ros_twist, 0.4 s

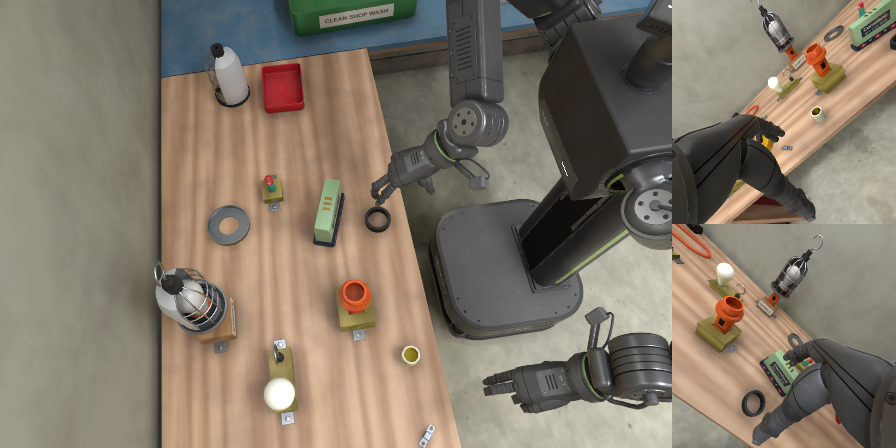R 443 75 193, 0 0 -100, 100 0 0, 81, tips 13 -11 103, 20 89 104, 5 90 105, -9 33 59, -18 32 52. L 323 417 158, 0 0 -100, -100 0 0, 81, tips 13 11 103, 20 -89 104, 5 -89 105, -8 -33 56, -18 -33 50. Base. Camera 594 452 959, -2 -41 -91, -99 14 -4

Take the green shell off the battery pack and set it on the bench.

right_twist: {linear: {x: 0.050, y: -0.020, z: -0.010}, angular: {x: 0.07, y: -0.01, z: -0.11}}
right_gripper: {position: 0.060}
right_thumb: {thumb_x: 0.001, thumb_y: 0.035, thumb_z: 0.003}
right_index: {index_x: 0.000, index_y: -0.038, index_z: 0.003}
right_middle: {middle_x: 0.001, middle_y: -0.037, middle_z: 0.000}
right_ring: {ring_x: 0.000, ring_y: 0.001, ring_z: -0.005}
right_little: {little_x: -0.001, little_y: 0.001, little_z: -0.002}
left_twist: {linear: {x: 0.038, y: -0.049, z: 0.004}, angular: {x: -0.09, y: 0.01, z: -0.03}}
left_gripper: {position: 0.058}
left_thumb: {thumb_x: 0.000, thumb_y: -0.037, thumb_z: 0.003}
left_index: {index_x: 0.000, index_y: 0.047, index_z: 0.003}
left_middle: {middle_x: 0.000, middle_y: 0.039, middle_z: 0.000}
left_ring: {ring_x: 0.000, ring_y: 0.000, ring_z: 0.000}
left_little: {little_x: 0.000, little_y: 0.000, little_z: 0.000}
cmd_vel: {linear: {x: 0.000, y: 0.000}, angular: {z: 0.000}}
